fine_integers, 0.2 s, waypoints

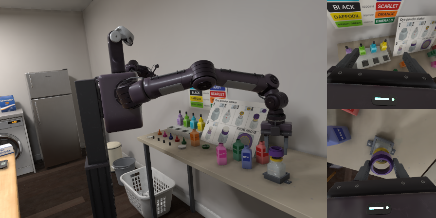R 616 -420 127, 0 0 -100, 68 -74 0, 56. L 409 356 365, 79 -10 -61, -6 -99 9, 110. Base. Camera -37 -1143 509, 25 95 -18, 96 -27 -9
61598,-41988,12732,-29260,-11405,39,5573,40894,35611,36454,27215,-142,13379,11000,0,0,0

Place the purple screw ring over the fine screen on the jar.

61988,-41654,12183,-29273,-11405,12,4589,40917,35618,36447,27215,-140,13373,11000,-4,-1,0
